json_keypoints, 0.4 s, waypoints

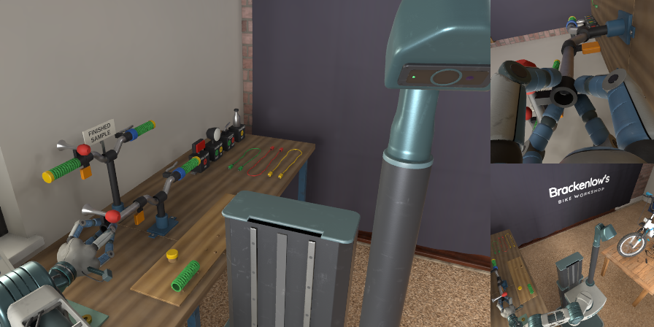R -305 -573 940, -99 -11 5, 7 -82 -57, 27, tips 0 -31 158, 17 0 157, 0 15 157, -29 0 157. Base. Camera 384 158 1570, -83 -36 -42, -39 92 -2
{"arm": {"points": [-186.2, -559.8, 934.6, -306.9, -554.1, 953.7, -303.7, -592.9, 926.7], "thumb": [0.0, -30.9, 157.5], "index": [17.0, 0.0, 157.1], "middle": [0.0, 15.5, 157.1], "ring": [-28.7, 0.0, 157.3]}, "base": [0.0, 0.0, 0.000]}

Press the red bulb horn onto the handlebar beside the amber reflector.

{"arm": {"points": [-193.7, -559.8, 935.2, -313.9, -560.2, 950.0, -311.7, -586.5, 931.6], "thumb": [0.0, -26.9, 156.5], "index": [13.4, 0.0, 155.2], "middle": [0.0, 12.0, 155.3], "ring": [-23.2, 0.0, 154.8]}, "base": [0.1, 0.0, 0.000]}
